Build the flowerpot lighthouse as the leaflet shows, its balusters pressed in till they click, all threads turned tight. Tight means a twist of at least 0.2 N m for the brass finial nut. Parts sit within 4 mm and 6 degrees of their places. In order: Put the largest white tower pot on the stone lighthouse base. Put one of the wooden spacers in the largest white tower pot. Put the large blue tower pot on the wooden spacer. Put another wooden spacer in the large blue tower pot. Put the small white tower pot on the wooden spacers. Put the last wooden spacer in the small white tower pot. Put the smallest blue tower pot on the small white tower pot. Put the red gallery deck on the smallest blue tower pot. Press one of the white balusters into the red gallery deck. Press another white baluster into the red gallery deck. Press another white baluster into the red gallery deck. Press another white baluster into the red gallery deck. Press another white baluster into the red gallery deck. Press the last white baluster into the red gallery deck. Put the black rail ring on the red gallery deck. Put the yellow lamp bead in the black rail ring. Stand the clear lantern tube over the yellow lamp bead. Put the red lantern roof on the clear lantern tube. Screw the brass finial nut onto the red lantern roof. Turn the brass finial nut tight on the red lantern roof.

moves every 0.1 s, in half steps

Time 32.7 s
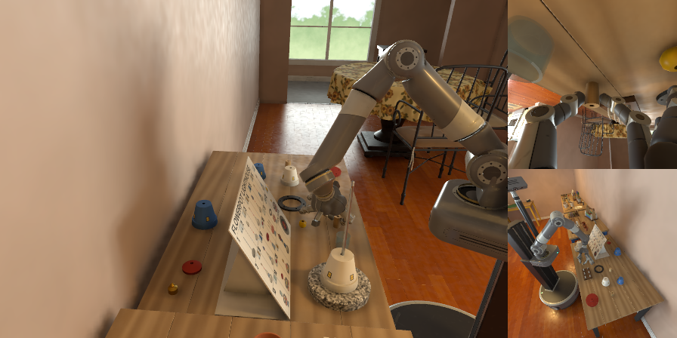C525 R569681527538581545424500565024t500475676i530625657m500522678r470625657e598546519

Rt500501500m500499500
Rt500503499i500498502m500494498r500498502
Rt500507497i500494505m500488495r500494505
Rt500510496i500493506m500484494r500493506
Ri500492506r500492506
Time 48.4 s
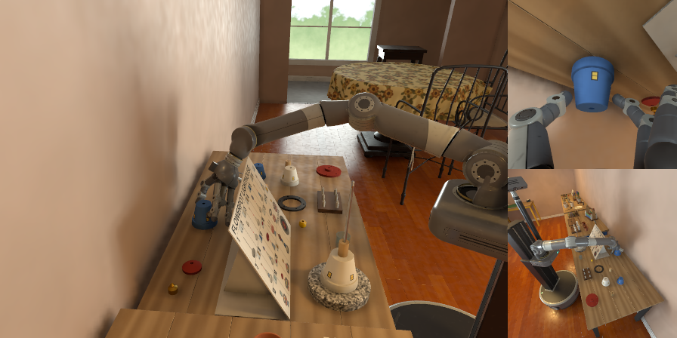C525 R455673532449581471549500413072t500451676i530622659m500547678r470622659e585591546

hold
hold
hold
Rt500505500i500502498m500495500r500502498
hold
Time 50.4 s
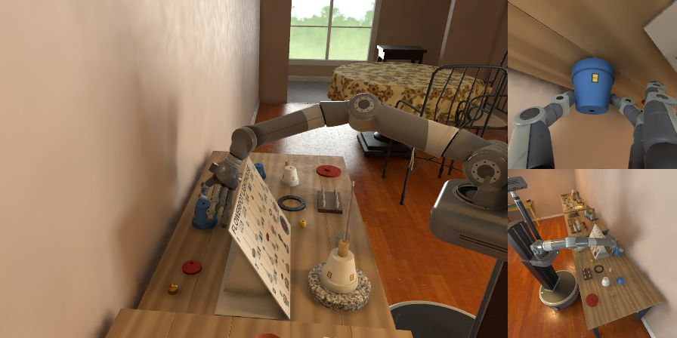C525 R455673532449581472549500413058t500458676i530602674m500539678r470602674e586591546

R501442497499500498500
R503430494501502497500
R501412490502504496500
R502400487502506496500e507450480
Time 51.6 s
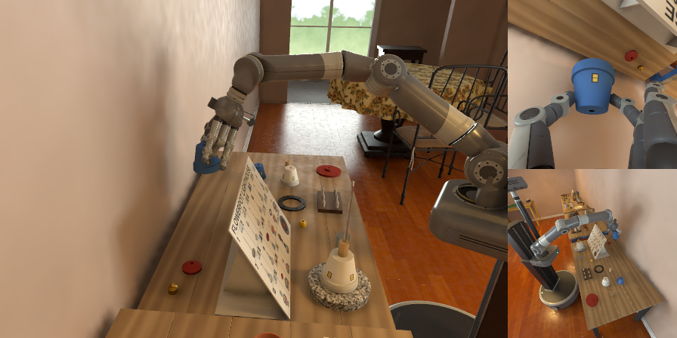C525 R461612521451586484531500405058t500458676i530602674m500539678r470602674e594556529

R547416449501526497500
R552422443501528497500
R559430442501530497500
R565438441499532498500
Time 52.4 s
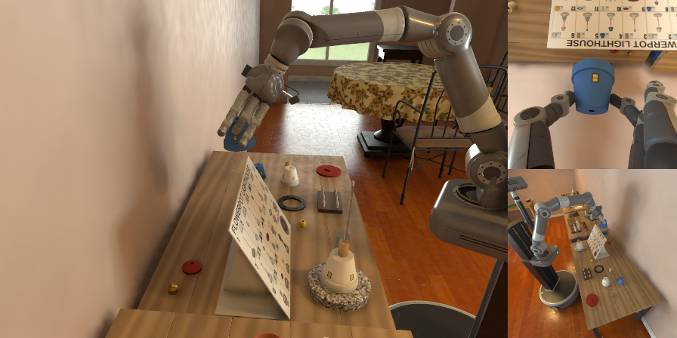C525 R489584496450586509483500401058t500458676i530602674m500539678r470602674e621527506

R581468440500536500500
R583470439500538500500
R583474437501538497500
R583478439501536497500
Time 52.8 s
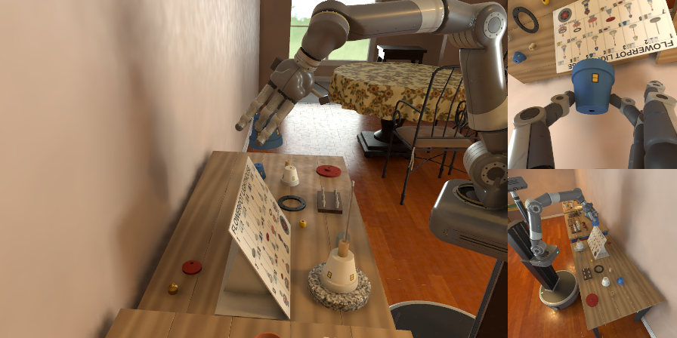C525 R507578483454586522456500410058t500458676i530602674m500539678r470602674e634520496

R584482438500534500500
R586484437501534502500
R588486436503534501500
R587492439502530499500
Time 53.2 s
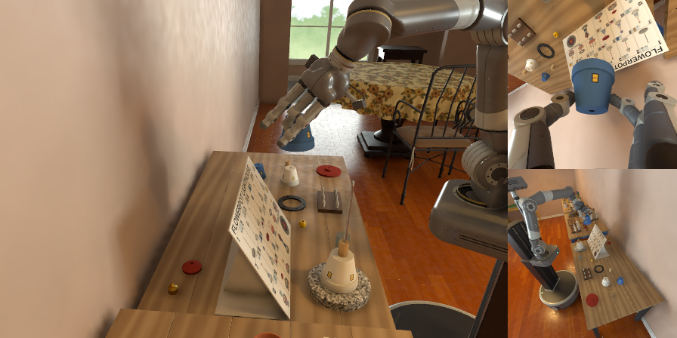C525 R526574470460585534434499425058t500458676i530602674m500539678r470602674e643517490

R587500439503524501500
R589508438505520501500
R587522439505512501500
R581536445505506501500
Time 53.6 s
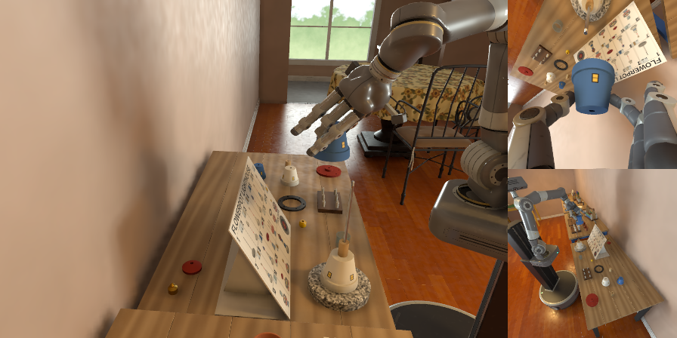C525 R544575459463583542424499435058t500458676i530602674m500539678r470602674e651516487

R570554456505502501500
R552568467504500502500
R527576482
R509576495
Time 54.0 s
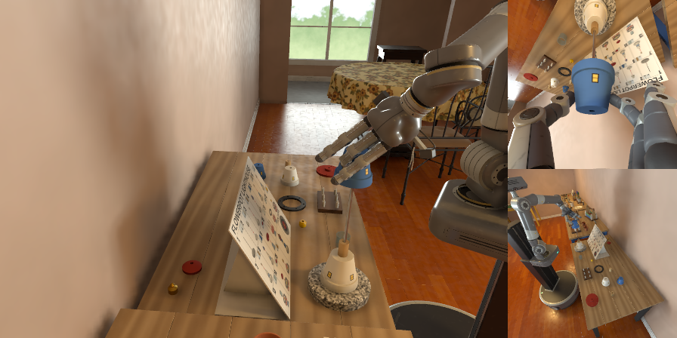C525 R557590450462580545423500436058t500458676i530602674m500539678r470602674e654516486

R500568500
R500556500
R502540499
R500526500
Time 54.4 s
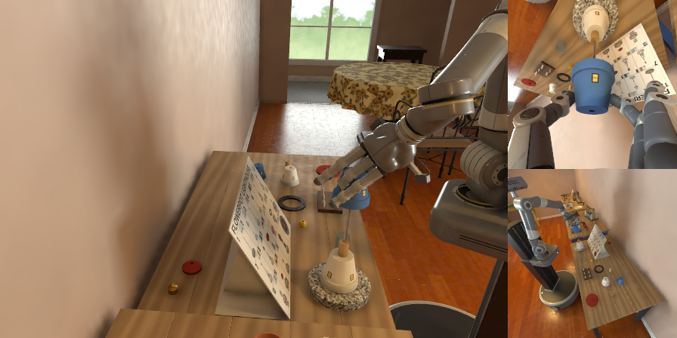C525 R558603450462581545423500436058t500458676i530602674m500539678r470602674e650516485

R500514500
hold
hold
hold
hold
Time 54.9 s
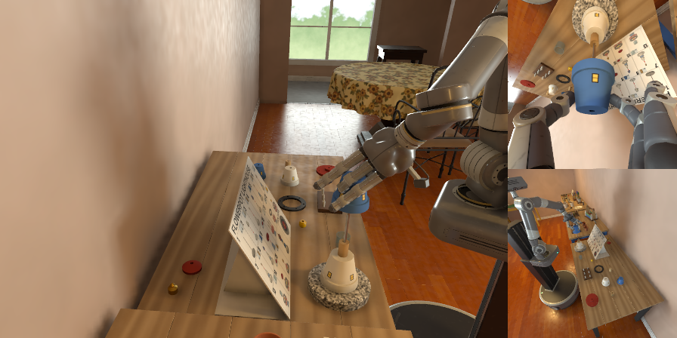C525 R557605450462581545423500436058t500458676i530602674m500539678r470602674e649517485

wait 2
R500502500
R500506500
R500510500502500499500
R500508500
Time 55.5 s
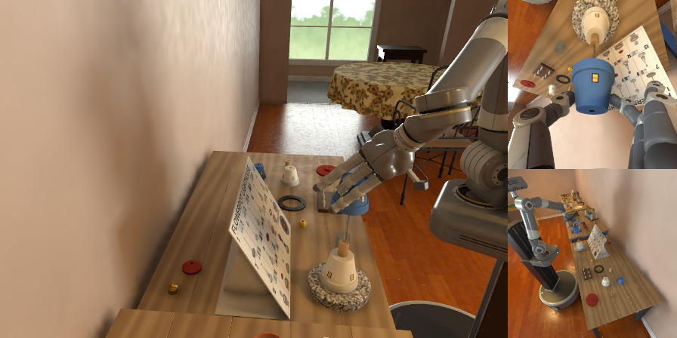C525 R557607450463581545423501436058t500458676i530602674m500539678r470602674e648517485

R500508500
R500508500
R500508500
hold
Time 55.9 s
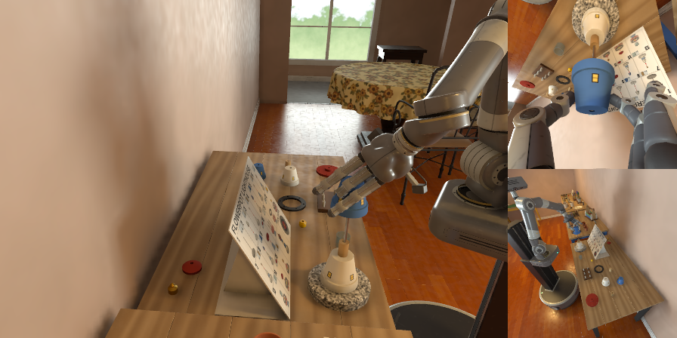C525 R557608450463581546423501436058t500458676i530602674m500539678r470602674e647517485

hold
R500514500
R500530500
R500546500
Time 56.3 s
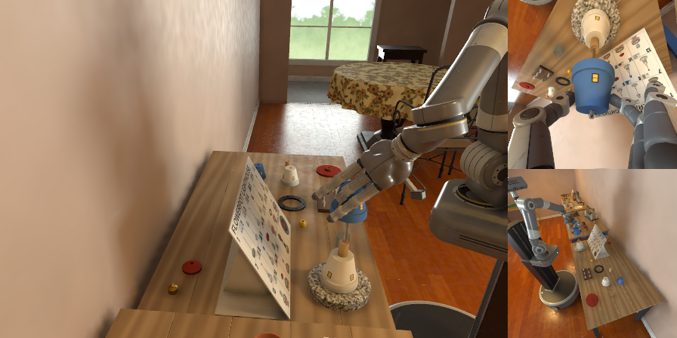C525 R557612450463581546423501436058t500458676i530602674m500539678r470602674e645517485

R502556499
R503570501e456510500
R500580500
R498584501
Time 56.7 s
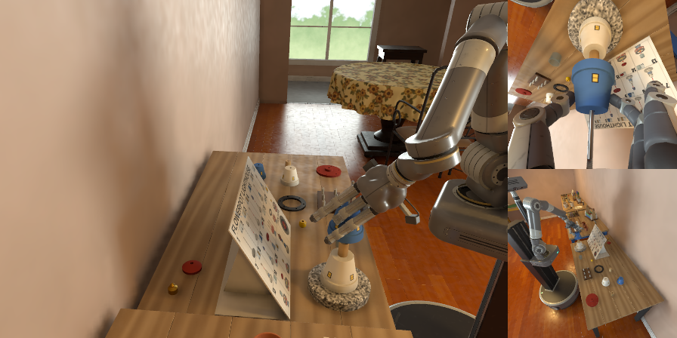C525 R557629450463581546423501436058t500458676i530602674m500539678r470602674e636520484

R502584499
R502574499
R500564500
R501554502
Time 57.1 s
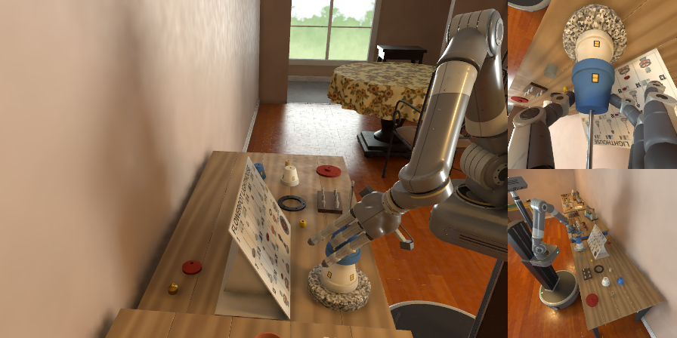C525 R557645450463581546423501436058t500458676i530602674m500539678r470602674e624524482

R501544502
R502530499
R502518499
R500508500
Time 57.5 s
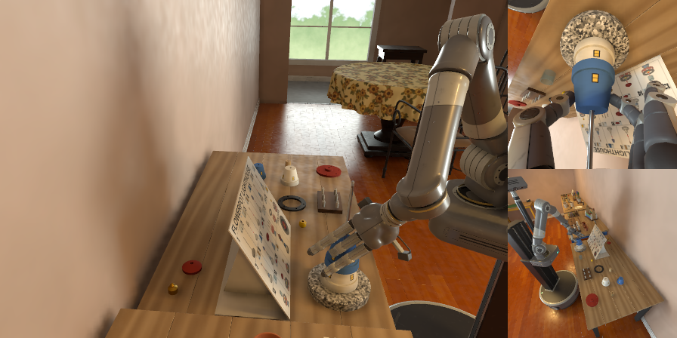C525 R557651450463581546423501436058t500458676i530602674m500539678r470602674e619527480

hold
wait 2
Rt500506499i500503498m500490498r500503498
Rt500501500i500501500m500499500r500501500
Rt500498500m500501500
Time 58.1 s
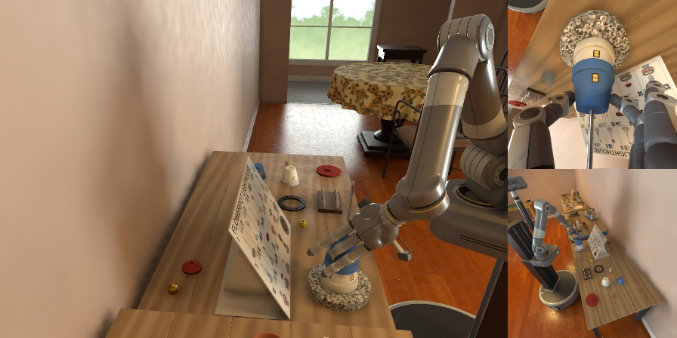C525 R557652450463581545423501436060t500458676i530602674m500541678r470602674e619527480

Rt500497500i500501499m500502500r500501499
Rt500496500m500503500
Rt500495500i500507496m500505500r500507496
Ri500515490r500515490
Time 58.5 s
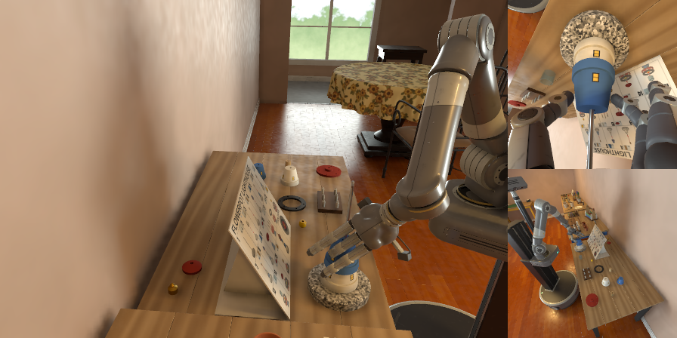C525 R557651450463581545423501436068t500454676i530605672m500545678r470605672e619527480

hold
Ri500510493r500510493
Ri500507494r500507494
R505496497r500505495
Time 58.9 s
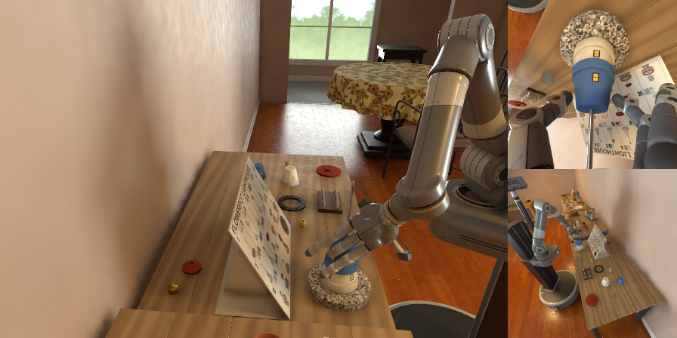C525 R557651450463581546423501436071t500452676i530617664m500546678r470617664e619527480

R512486488i500505496r500505496
R517468481r500504497
R517452478i500505496r500505496
R509434488i500505495r500505495
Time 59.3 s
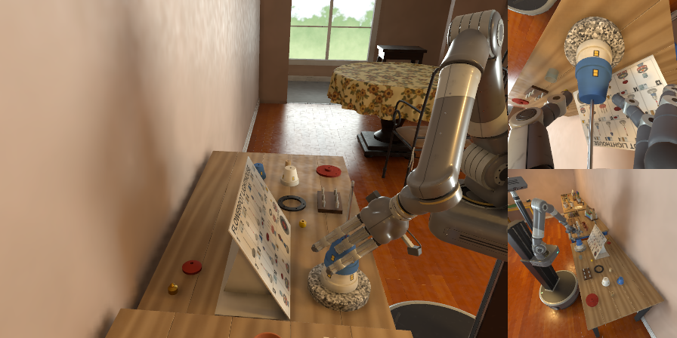C525 R561643446462581545423500436071t500452676i530621660m500546678r470621661e624525480

R492416507r500504496
R482406525500502500500i500504497r500504496
R474402534
R469410546
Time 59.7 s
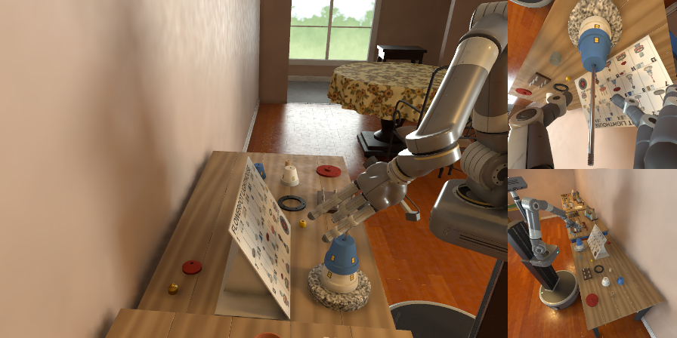C525 R556623451463581545423500436071t500452676i530624658m500546678r470621660e638519484

R466420560500504500500i500502498
R465434574500506500500
R464448584503506501500r500505496
R464462593503508501500
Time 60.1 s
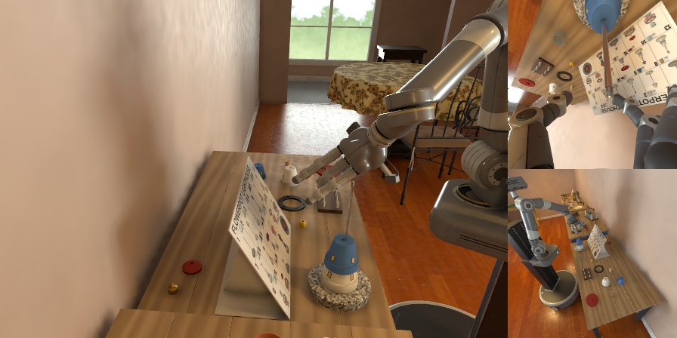C525 R548609468464581547421500439071t500452676i530625657m500546678r470623659e648517488

R468472598500508500500
R469482600500508500500r500501499
R470486602501508502500
R470488602501508502500
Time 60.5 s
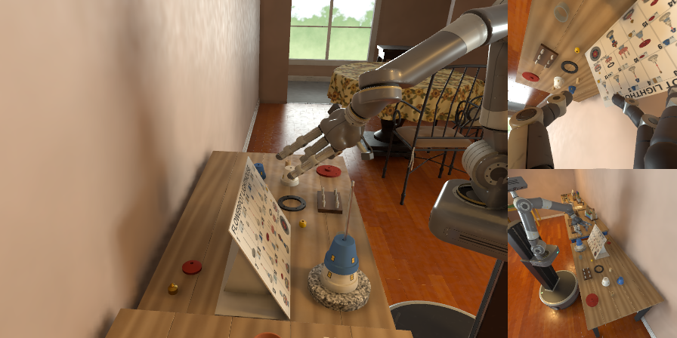C525 R541605491467581549417500444071t500452676i530625657m500546678r470625656e651516490

R471488603501508502500
R473490604500508500500
R473490604500508500500
R473490604501508502500
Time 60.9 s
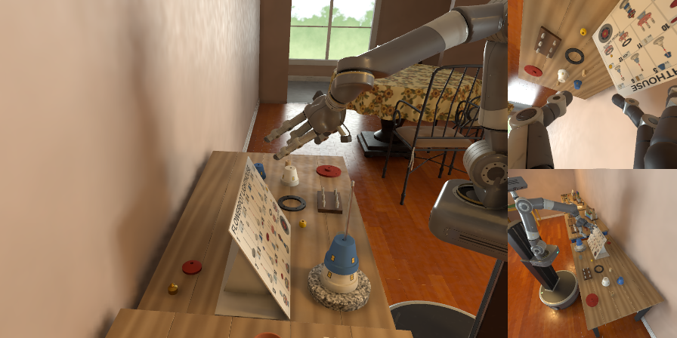C525 R536603511470581550414500449071t500452676i530625657m500546678r470625656e649516493

R476490605501510502500
R477494602501510502500
R477498602501508502500
R474506601503508501500
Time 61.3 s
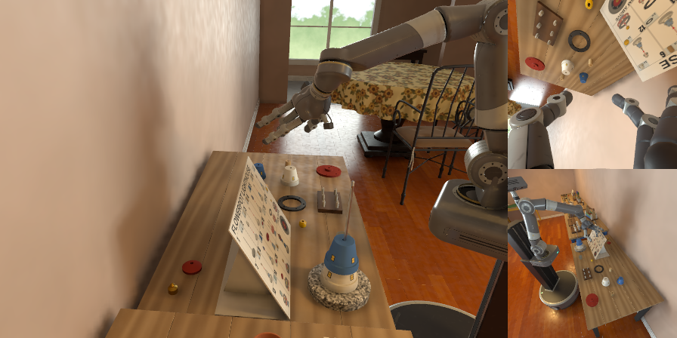C525 R530602537474581552410500456071t500452676i530625657m500546678r470625656e643517497

R473522600502508499500
R472540593500506500500
R472554586501506502500
R472566575501506502500
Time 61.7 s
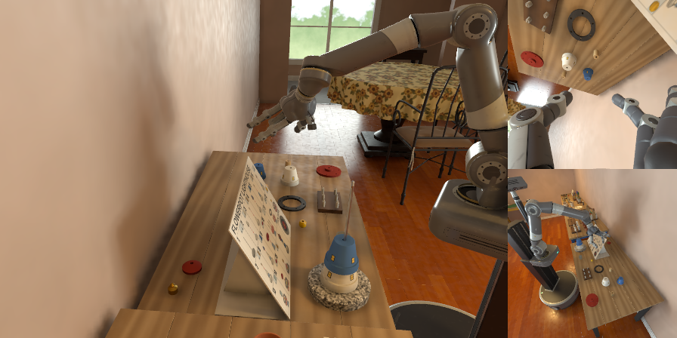C525 R523612557477581554408501461071t500452676i530625657m500546678r470625656e632521505

R470578564501504502500
R473586556501504502500e446532542
R475592548
R473596541501502502500
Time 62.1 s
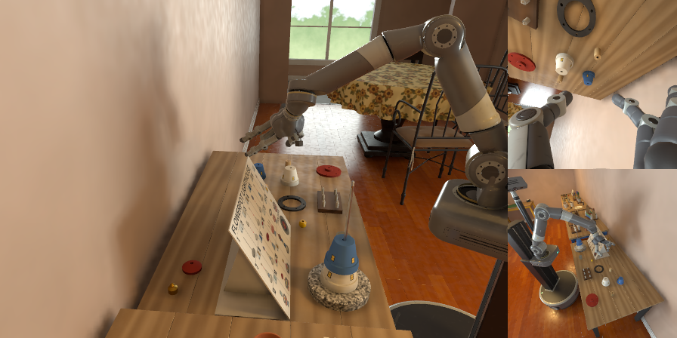C525 R517631569479581555407501464071t500452676i530625657m500546678r470625656e619529514

R473596537
R475596533
R476596535501502502500
R477592532
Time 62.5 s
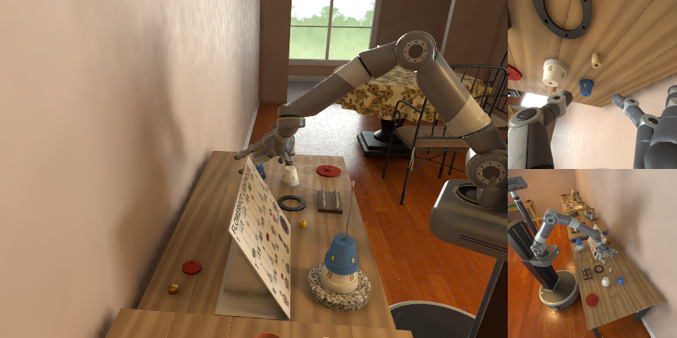C525 R512652578480581555406501466071t500452676i530625657m500546678r470625656e606539520

R480584526
R483570519499500503500
R488558514
R492546507500500500500
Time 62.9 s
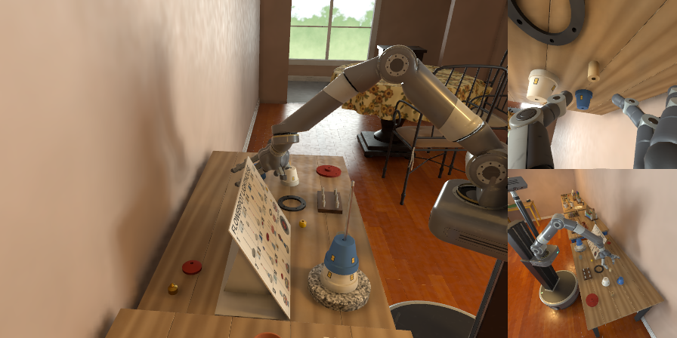C525 R509667582480581555406500466071t500452676i530625657m500546678r470625656e598549524

R497532502
R500520500
hold
hold
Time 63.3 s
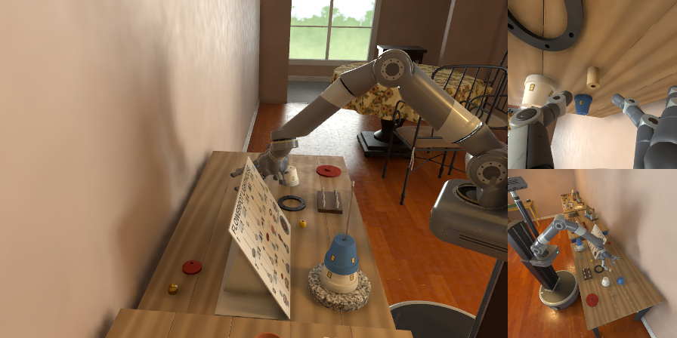C525 R508671582480581555406500466071t500452676i530625657m500546678r470625656e595551524

hold
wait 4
R502516499t500509500m500491500
R503532501t500512500m500488500
R501540502t500512500m500488500
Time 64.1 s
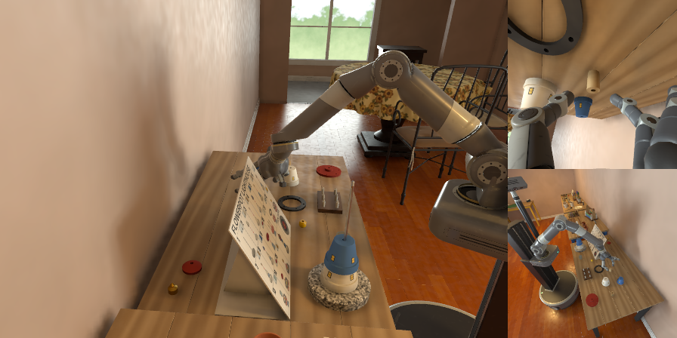C525 R509674582480581555406500466060t500457676i530625657m500540678r470625656e594553524

R500536500t500512500m500488500e488520507
R500528500t500504499i500499501m500494499r500498502
R501518502t500503500i500500501m500497500r500499500
R500508500t500503499m500496499r500499501
